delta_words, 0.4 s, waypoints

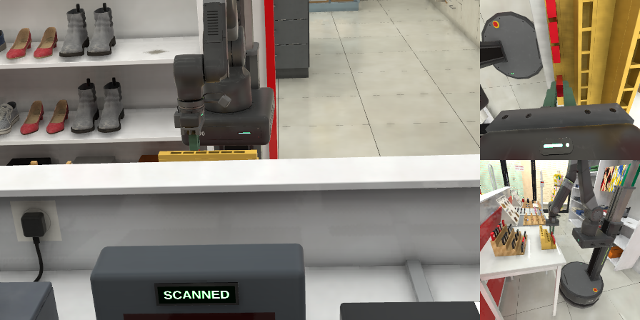R -149 692 1648, 0 100 0, -8 0 -100, 11. Base. Camera 751, -2 40 92, 100 5 0

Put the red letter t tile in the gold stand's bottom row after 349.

R down 10 tipaway 0 close 4 B500500500
